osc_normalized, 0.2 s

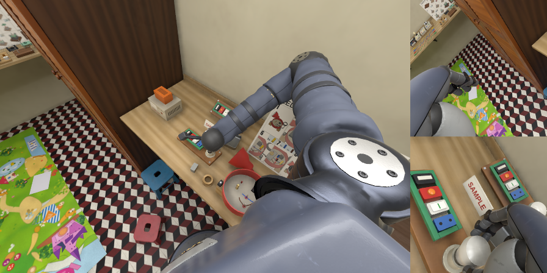R 415 -299 87, 0 0 -100, 71 -71 0, 38, tips 15 21 124, 24 73 125, 6 73 125, -10 40 63, -21 40 56. L 472 185 514, 0 0 -100, -100 0 0, 96, tips 15 12 123, 21 -106 124, 4 -106 125, -13 -107 122, -28 -104 102. Base. Head -36 54. Camera 109 -44 697, 48 -35 -81, -59 -81 0

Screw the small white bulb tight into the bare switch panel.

[-0.005, 0.000, -0.001, 0.002, 0.002, -0.013, 0.53, 0.000, 0.000, 0.000, -0.005, -0.006, -0.001, 0.000, 0.000, 0.000, 0.000, -0.002, -0.006, -0.002, 0.000, -0.009, 0.000, 0.000, 0.000, 0.000, 0.000, 0.000, -1.00, 0.000, 0.000, 0.000, 0.000, 0.000, 0.000, 0.000, 0.000, 0.000, 0.000, 0.000, 0.000, 0.000, 0.000, 0.000, 0.000, 0.000, 0.000, 0.000, 0.000]
